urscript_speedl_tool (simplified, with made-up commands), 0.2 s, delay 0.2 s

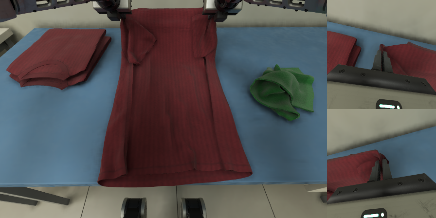R 185 224 622, 1 62 78, 100 0 -2, 8. L -159 224 629, 2 62 79, 100 0 -2, 4. Base. Head 0 52. Camera 1156, 0 79 62, 100 0 0

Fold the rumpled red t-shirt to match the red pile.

right: speedl(in_tool([0.000, 0.000, 0.000, 0.00, 0.00, 0.00]), a=5)
right: rq_move(244)
left: speedl(in_tool([0.000, 0.000, 0.000, 0.00, 0.00, 0.00]), a=5)
left: rq_move(255)
set_base([-0.008, 0.001, 0.00])
set_head([0.00, 0.00])
